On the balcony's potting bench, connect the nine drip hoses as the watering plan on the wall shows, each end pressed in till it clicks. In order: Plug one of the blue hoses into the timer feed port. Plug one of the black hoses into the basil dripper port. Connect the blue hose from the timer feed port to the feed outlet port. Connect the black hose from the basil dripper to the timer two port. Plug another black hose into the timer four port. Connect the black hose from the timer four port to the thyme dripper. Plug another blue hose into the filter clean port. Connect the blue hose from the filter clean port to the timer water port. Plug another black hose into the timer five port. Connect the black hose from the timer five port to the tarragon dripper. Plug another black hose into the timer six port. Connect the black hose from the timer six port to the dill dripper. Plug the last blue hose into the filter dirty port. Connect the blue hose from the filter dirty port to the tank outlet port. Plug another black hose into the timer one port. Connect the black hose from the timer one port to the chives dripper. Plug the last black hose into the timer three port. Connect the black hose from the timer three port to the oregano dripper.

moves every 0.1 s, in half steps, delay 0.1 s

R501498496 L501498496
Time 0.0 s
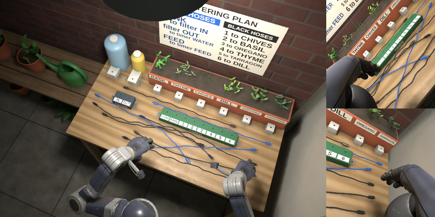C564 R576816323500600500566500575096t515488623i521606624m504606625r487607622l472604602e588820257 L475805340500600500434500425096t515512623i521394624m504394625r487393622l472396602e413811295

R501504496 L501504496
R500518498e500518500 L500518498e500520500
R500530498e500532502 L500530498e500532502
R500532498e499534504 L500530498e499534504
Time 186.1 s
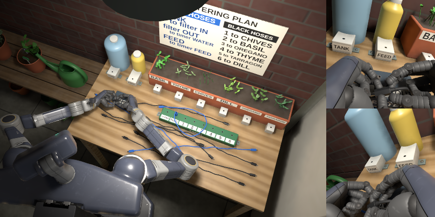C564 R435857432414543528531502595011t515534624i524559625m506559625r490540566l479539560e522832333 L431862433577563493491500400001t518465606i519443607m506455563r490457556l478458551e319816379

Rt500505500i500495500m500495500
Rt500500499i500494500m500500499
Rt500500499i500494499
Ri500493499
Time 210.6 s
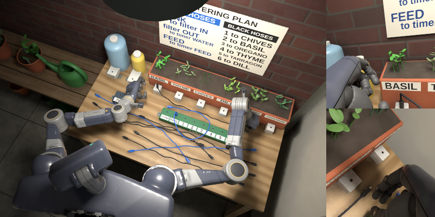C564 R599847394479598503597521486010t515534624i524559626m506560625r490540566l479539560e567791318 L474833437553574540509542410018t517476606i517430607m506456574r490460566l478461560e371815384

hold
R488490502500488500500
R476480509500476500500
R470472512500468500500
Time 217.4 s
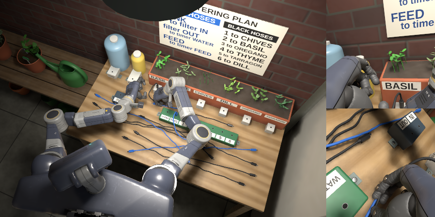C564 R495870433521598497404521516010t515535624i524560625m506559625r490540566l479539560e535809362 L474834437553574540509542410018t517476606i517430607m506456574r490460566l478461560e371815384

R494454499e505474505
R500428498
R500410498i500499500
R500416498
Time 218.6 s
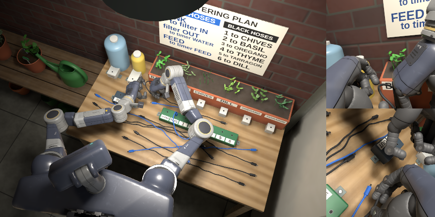C564 R492847434521598497404521516010t515534624i524559626m507560625r490540566l479539560e537798364 L474833437553574540509542410018t517476606i517430607m506456574r490460566l478461560e371815384

Rm500499500
R501498496
hold
Ri499501500
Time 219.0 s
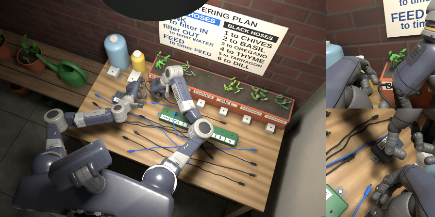C564 R492847434521598497404521516010t515534624i524559625m506560625r490540566l479539560e537798364 L474833437553574540509542410018t517476606i517430607m506456574r490460566l478461560e371815384

hold
R513496496t500492500i499510500m500508500e504492499
R542492490t500489500i500514499m500513499e518490489
R565488486i500514499m500513499e528492478
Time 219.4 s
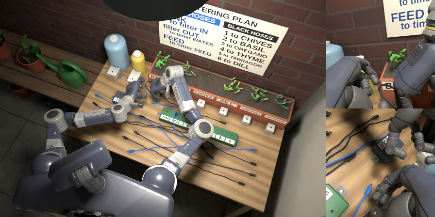C564 R493847433521598497404521516013t515533624i523561625m506562625r490540566l479539560e538798363 L474833437553574540509542410018t517476606i517430607m506456574r490460566l478461560e371815384

R573484483i500510499m500508499
R573480483
R569478482i500502500
R559476483i500500501m500498501
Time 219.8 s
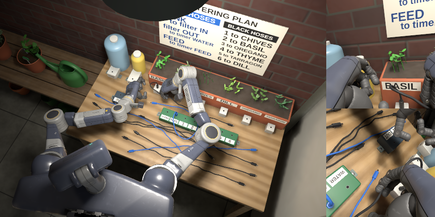C564 R509843431521598497404521516037t515524624i523575624m506575624r490540566l479539560e544796358 L474833437553574540509542410018t517476606i517430607m506456574r490460566l478461560e371815384

R551474484i500499501m500497501
R547474483i500498501m500496501
R543474484i500498501m500496500e512484490
R541474486i500498500m500496499e512478488
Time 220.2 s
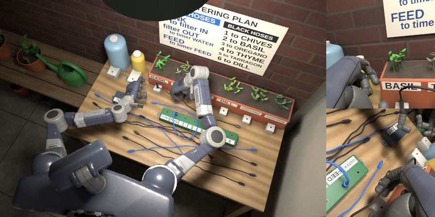C564 R522838427521598497404521516036t515523624i523574625m506574626r490540566l479539560e549794354 L474834437553574540509542410018t517476606i517430607m506456574r490460566l478461560e371815384

R539474486i500498500m500496499
R537474485i500498500
R535474485i500498500
R526482488
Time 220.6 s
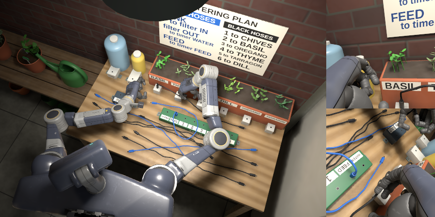C564 R532832424521598497404521516032t515523624i523571626m506569625r490540566l479539560e552790350 L474833437553574540509542410018t517476606i517430607m506456574r490460566l478461560e371815384

R511490494m500501500
hold
hold
hold
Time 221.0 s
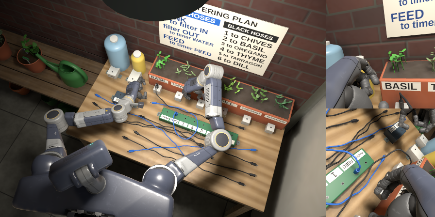C564 R535830423521598497404521516032t515523624i523570625m506570625r490540566l479539560e553789350 L474833437553574540509542410018t517476606i517430607m506456574r490460566l478461560e371815384

hold
R487492504497508506500m500501500 L500502498497500504500t500496500i500504500
R478482513494518513500t500505500i500497500m500499500r500500499l500500499 L502506498495498507500t500495500i500505500
R473476518493526517500t500502500i500498500m500498500l501500500 L502510498493498509500
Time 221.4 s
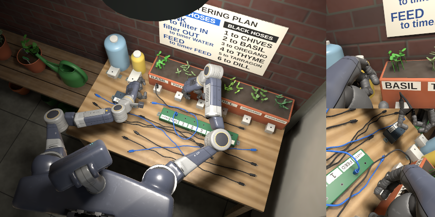C564 R534830424519598496404519518032t515523624i523570625m506570625r490540566l479539560e552789350 L474834437553575540509542410017t517475606i517430607m506456574r490460566l478461560e371815385

R471476520491528521500t500504500i500498500l500500499 L504512499490498511500t500500499i500501500r500500499
R469478519491528521500t500499500i500501500l500500501 L506512499490496513500t500501500i500501500
R467482519491530521500i500501500 L507512497490496513500t500502500i500502500
R469488518491530521500 L505514497488498512500t500498499i501505498m500500498r500500498l500500498
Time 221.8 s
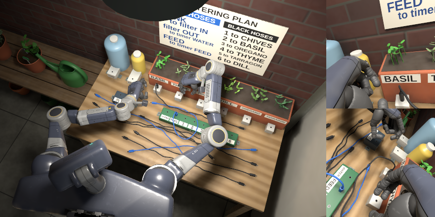C564 R527825428502599487407507537026t515527624i523568625m506568625r490540566l479539559e549789354 L475837437545582535508536407012t517472606i517434607m506456574r490460566l478461560e375812387

R469490518491528521500e491506509 L504514499488498514500t500499500i500501500m500500501r500500501l501500500
R469494518491528519500e493508507 L506514499490496515500t500496499i500503499m500500499r500500499l501500499
R469498518491530519500e495516503 L507516497490496513500t500500501i500498501m500500501r500500501l500500501
R469500518491530521500e498516498 L507516497488498512500m500500501l500500501
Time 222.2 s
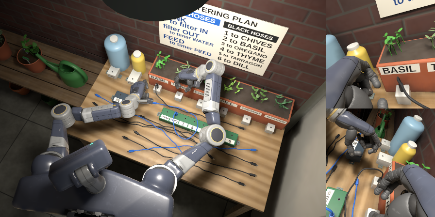C564 R519823433481596480419496559028t515525624i523569625m506568625r490540566l479539560e547792356 L476841437534590528507527404009t517470605i518437607m506457573r490460565l479461559e383809389

R469498518493528521500e498518502 L506514499488498514500
R469498518493528521500 L506514499490496515500
R467500517491530521500 L504514499490496513500
R467502517491530521500 L505514497490498513500
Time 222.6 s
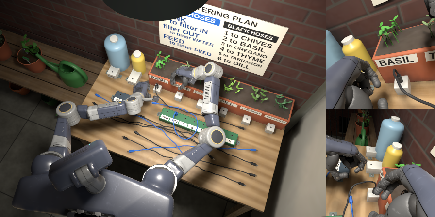C564 R512823437463591480433490574028t515525624i523569625m506568625r490540566l479539560e548796355 L478845437525594521506520402010t517471606i518435607m506457574r490460566l479461560e388807390

R467500515491528521500 L507514497488498512500
R469500516491528519500 L506516499488496512500e536486501
R469500516491530519500 L506516499490496515500
R467502515491530521500 L506518499490498515500
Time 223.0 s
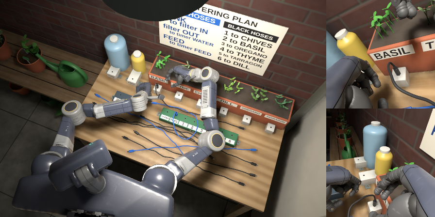C564 R505823441446582483453487588028t515525624i523569625m506568625r490540566l479539560e548802353 L479849437516598513507512401010t517471606i518435607m506457574r490460566l479461560e395805390

R467502515491530521500 L504522499490498513500
R467500515491528521500e502520490 L504528499490498511500
R467500515491528521500e502516490 L505536497490498511500
R467500515491530521500 L502540498493498509500
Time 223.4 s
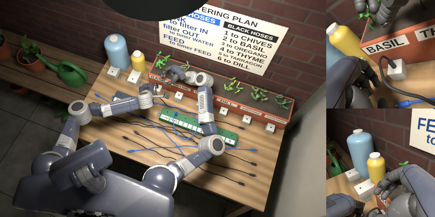C564 R498823446430571491476489597028t515525624i523569625m506568625r490540566l479539560e549807350 L480854436506600505508504400010t517471606i518435607m506457574r490460566l479461560e402804389

R465502515491530521500 L500542498495498507500
R465502515491530519500 L500540498
R467502515491528519500 L500534498
R472500512493524517500 L496526499500500500500
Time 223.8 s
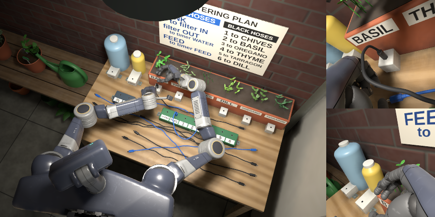C564 R490823450419559503500495600028t515525624i523569625m506568625r490540566l479539560e549811347 L481863436500600500509500400010t517471606i518435607m506457574r490460566l479461560e407807387

R477500507496518514500 L496520497
R488498502 L498510498
hold
R498498500500500500500
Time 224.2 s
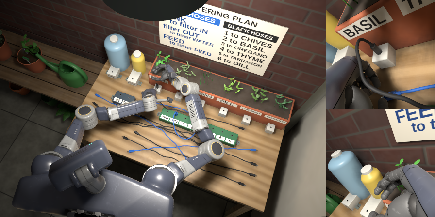C564 R485823452415551512514499599028t515525624i523569625m506568625r490540566l479539560e549813346 L481868436500600500509500400010t517471606i518435607m506457574r490460566l479461560e408809386

hold
hold
hold
hold
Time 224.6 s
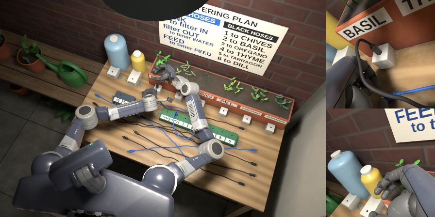C564 R486823453415551512514499599028t515525624i523569625m506568625r490540566l479539560e548813346 L481868436500600500509500400010t517471606i518435607m506457574r490460566l479461560e408809386

L496498497
hold
hold
L498512500e504498499
